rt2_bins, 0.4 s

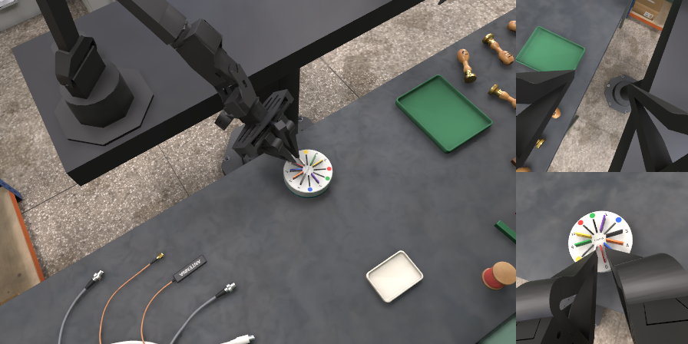R 410 -208 856, 60 26 -76, 45 -89 5, 11. L 308 181 974, 19 -58 -79, -97 -22 -7, 66. Camera 729 -428 1538, -42 19 -89, 53 85 -7

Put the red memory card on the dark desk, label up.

0 128 127 122 128 128 128 212 128 128 128 128 128 128 0
